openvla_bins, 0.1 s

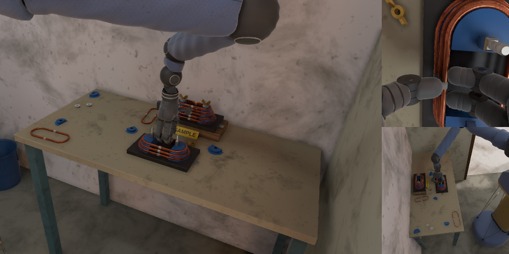R -89 46 1194, -8 85 53, -36 47 -80, 3, tips 0 -14 158, 15 11 160, -15 11 160. Base. Camera 702, 9 -86 -51

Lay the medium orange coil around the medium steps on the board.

128 127 127 128 128 128 28 128 124 128 128 133 128 128 133 128 128 128 128
